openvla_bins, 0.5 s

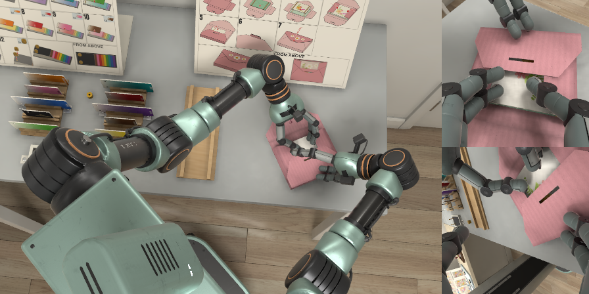R 222 40 1278, -70 -4 72, 64 43 64, 107, tips 0 -63 145, 12 61 146, -12 61 147. L 215 -12 1339, 46 75 48, -84 54 -2, 25, tips 0 21 145, 12 -20 146, -12 -21 147. Base. Camera 1308, 0 -30 -95

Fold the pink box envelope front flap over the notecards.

128 128 128 128 128 128 234 128 128 128 128 128 129 128 128 128 128 128 131 128 128 128 145 128 148 128 128 111 128 128 109 128 128 128 128
